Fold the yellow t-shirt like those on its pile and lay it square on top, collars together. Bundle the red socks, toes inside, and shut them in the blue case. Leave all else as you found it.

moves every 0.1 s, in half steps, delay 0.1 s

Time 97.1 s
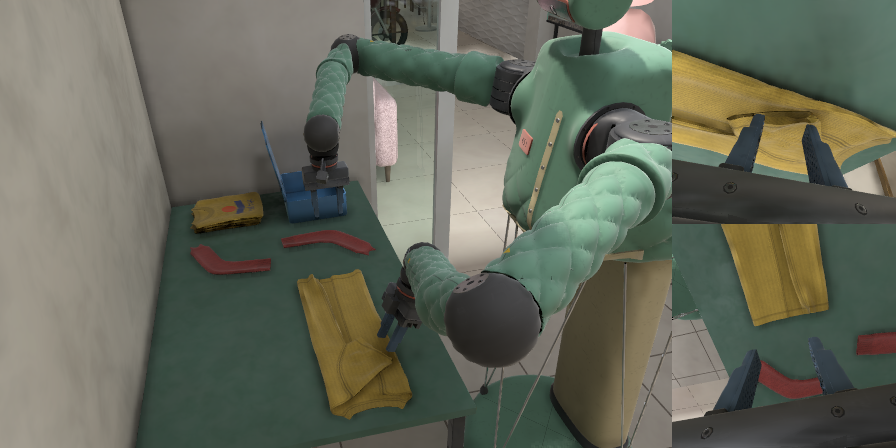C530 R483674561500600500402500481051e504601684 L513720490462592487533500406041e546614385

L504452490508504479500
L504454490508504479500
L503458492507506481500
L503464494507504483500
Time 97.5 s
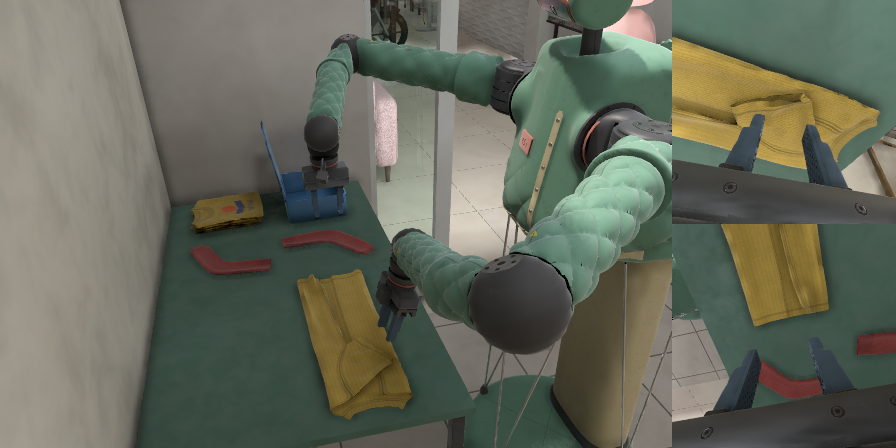C530 R483674561500600500402500481051e504601684 L514710488476597493530501405041e552604380

L503474494504502487500
L503482494503502492500
hold
hold
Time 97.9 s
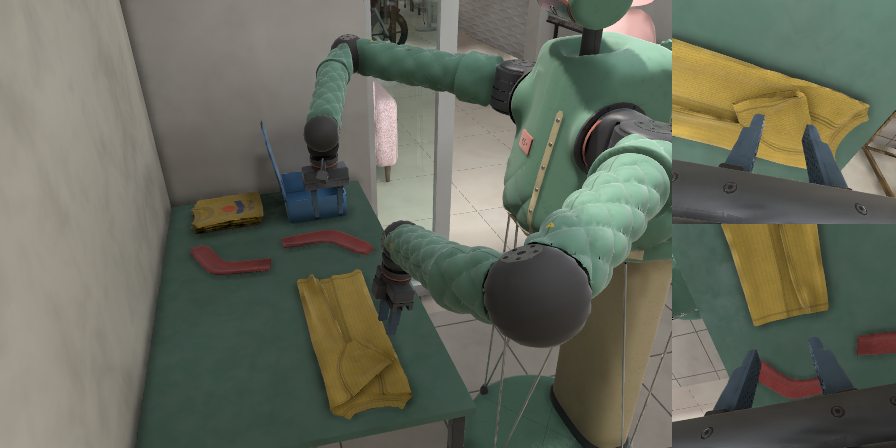C530 R483674561500600500402500481051e504601684 L514706487482598497528502404041e555601378

L502498500
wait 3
L502498498
hold
L502498498
hold
hold
R505498495500502500500 L498498498500500498500
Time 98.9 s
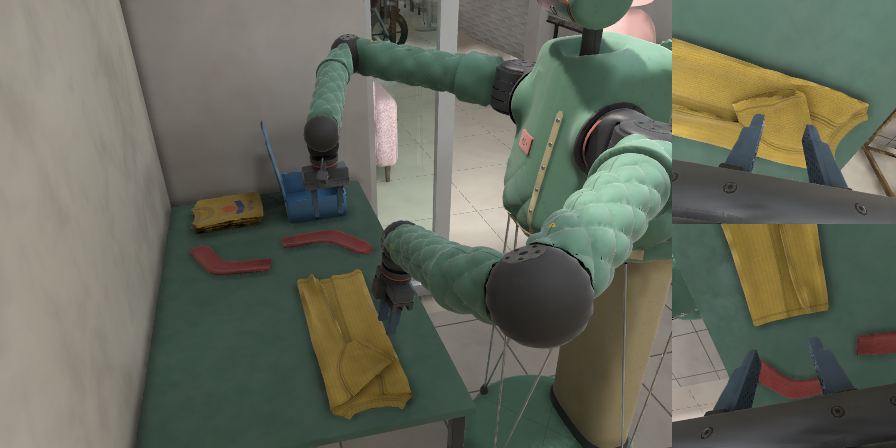C530 R483674561500600500402500481051e504601684 L514706487482598497528502404041e555601378

R508500489500506500497 L493498493500502498497
R513502482500508500500 L488496488500502498500e500490502
R517504474500512500500 L483494483500502498500e502488500
R520506469500516500500 L477492480501502496500e504494499
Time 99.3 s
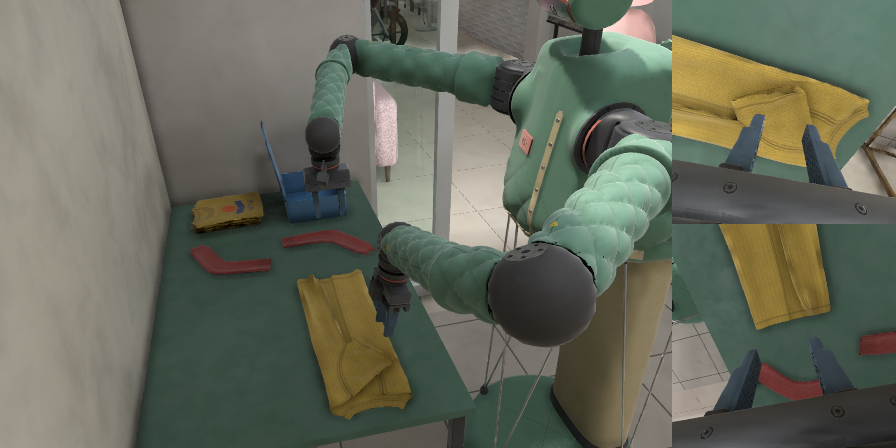C530 R485675557500600500401500487048e502602681 L511706484484599497527501404038e556599377

R525510462500520500500 L472492475501502494500
R528512454500524500500 L466492472501502494500
R529512448500524500497 L463492469501504494500
R530512446500526500500e466508441 L461492467501504494500
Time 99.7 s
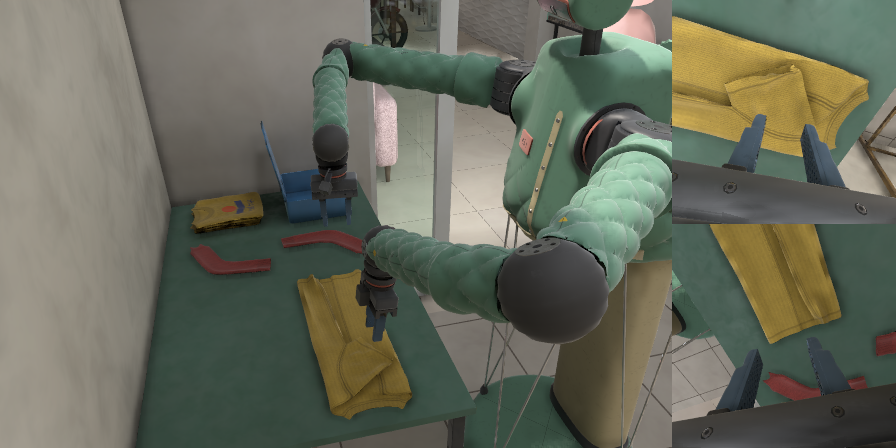C530 R489677549500600500400500502045e496603672 L504705479488599498526501403038e559598375

R532514445500528500500e466508439 L459492466501504494497
R533516441500530500500e465512433 L459490466499504494500
R533516441498530500500e469516436 L462490465499502494500
R533516441498528500500 L461490467501502494500
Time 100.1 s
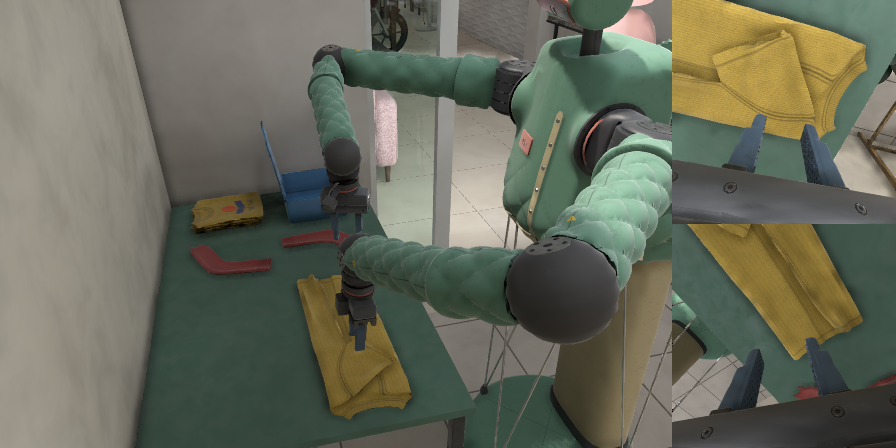C530 R496681536500600500403500524045e489604658 L495703471493600499523500403035e560596375

R533516441500528500497 L463492467501504494500
R531516440500528500500 L465490469501504496500
R528518442500528500500 L468492472501502496500e488500508
R526518446500526500500 L476492475499502496500
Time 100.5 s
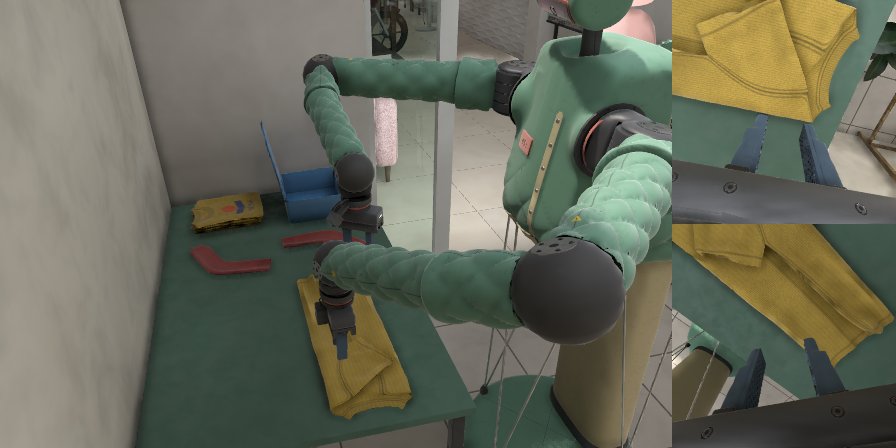C530 R503686522500600500410500544042e483608643 L486702464498600500521500402035e561596374

R521516449498524502500 L481492478499502496497
R521518449498522502500 L487494483
R519518449500522500497e484518438 L492496488
R520520445500524500500 L499498492
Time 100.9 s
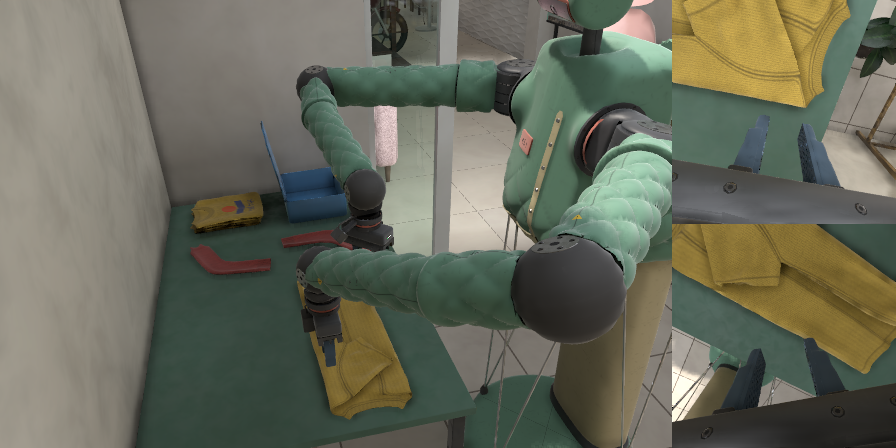C530 R507690510500600500420500560039e479612629 L482701459500600500520500402032e562596374

R520522443500524500500 L503502492
R521524441498526500500 L503506494
R519526438498526500500 L503510494
R519526438500526500500e497532426 L503514494
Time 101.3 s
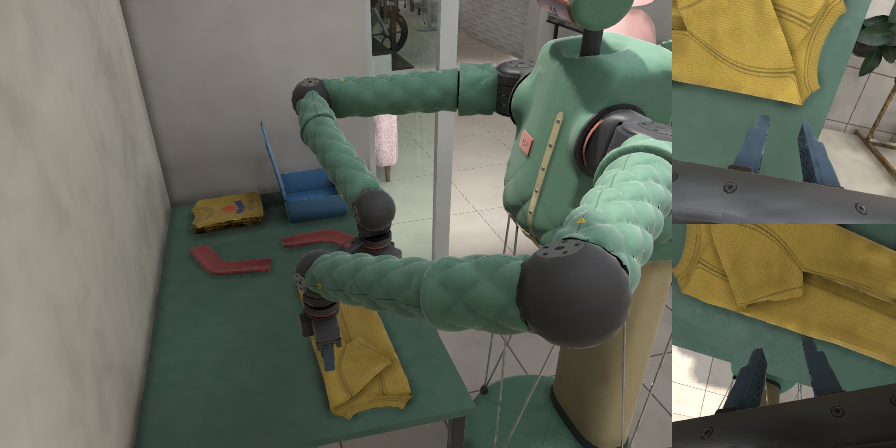C530 R512697495500600500435500576039e477617614 L482703456500600500520500402032e562597373

R519526440500528500497e498526431 L503516494
R519526440498528502500 L505518497
R519528440498526502500 L505520497
R516524444500524500500 L503516496
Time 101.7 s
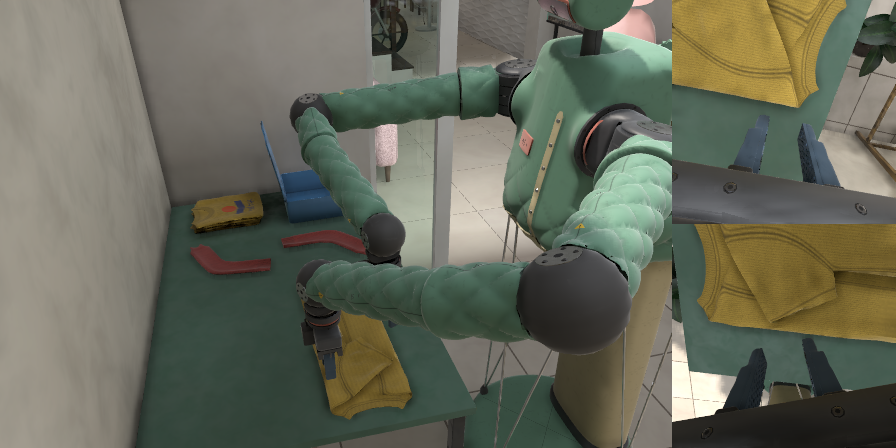C530 R515702483500600500450500587036e478623598 L483708455500600500520500402032e562599373

R518528446500524500500 L503520496e489514506
R517526450498522502500 L502520498e486512508
R514524456498518500497 L502518500
R511522463500516500500 L502516500
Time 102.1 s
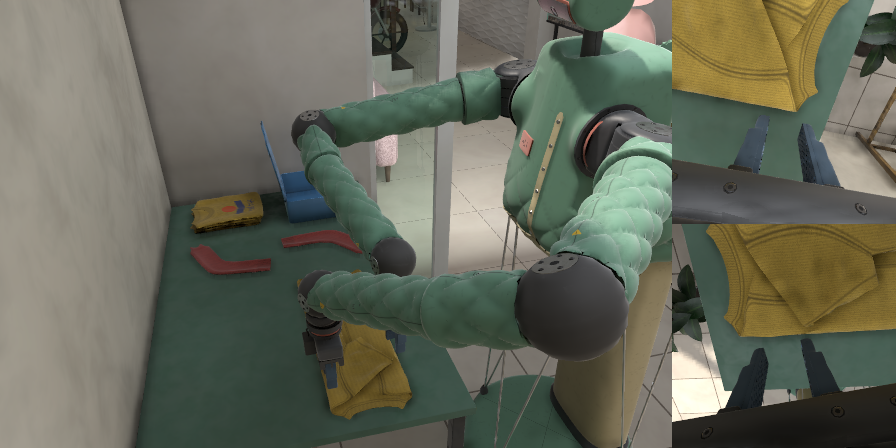C530 R518709469500600500468500595033e479629587 L483713454500600500520500402032e562601373

R510522467500516500500 L502514500
R508518477500512502500 L502512500
R507516483500508502500 L504510503
R504514490498506500500e505514485 L501510504
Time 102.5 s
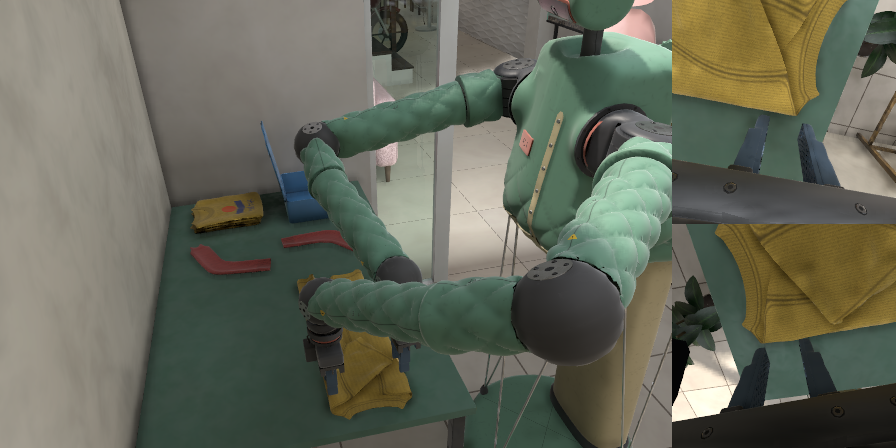C530 R520714464500600501476499597033e481633580 L483716454500600500520500402032e561603373

R503514494498504500500 L502510502
R503514496 L502510502
R503514496500502500500 L502508502
R503514496 L502508502
